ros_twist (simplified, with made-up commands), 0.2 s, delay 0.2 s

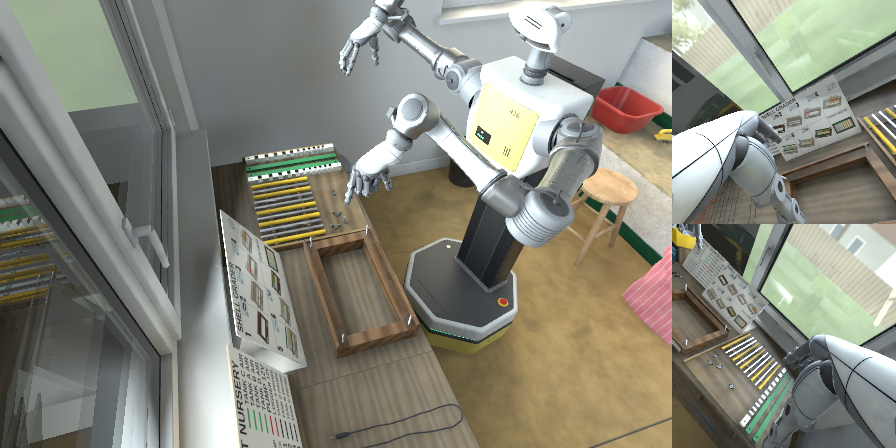R 387 -404 478, 0 0 -100, 100 0 0, 104, tips 9 -10 133, 25 112 135, 7 113 135, -11 113 131. L 670 80 414, 0 0 -100, -100 0 0, 73, tips 9 10 133, 17 -111 135, 7 -47 80, -11 -43 72. Base. Camera 1115 697 1101, -34 -59 -73, -87 49 0

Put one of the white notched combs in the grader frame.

right_twist: {linear: {x: -0.002, y: -0.010, z: -0.003}, angular: {x: 0.00, y: 0.00, z: 0.00}}
right_gripper: {position: 0.104}
right_thumb: {thumb_x: 0.000, thumb_y: 0.000, thumb_z: 0.000}
right_index: {index_x: 0.000, index_y: 0.000, index_z: 0.000}
right_middle: {middle_x: 0.000, middle_y: 0.000, middle_z: 0.000}
right_ring: {ring_x: 0.000, ring_y: 0.000, ring_z: 0.000}
left_twist: {linear: {x: -0.002, y: -0.010, z: 0.002}, angular: {x: 0.00, y: 0.00, z: 0.00}}
left_gripper: {position: 0.073}
left_thumb: {thumb_x: 0.000, thumb_y: 0.000, thumb_z: 0.000}
left_index: {index_x: 0.000, index_y: 0.000, index_z: 0.000}
left_middle: {middle_x: 0.000, middle_y: 0.000, middle_z: 0.000}
left_ring: {ring_x: 0.000, ring_y: 0.000, ring_z: 0.000}
cmd_vel: {linear: {x: 0.015, y: -0.207}, angular: {z: -0.10}}
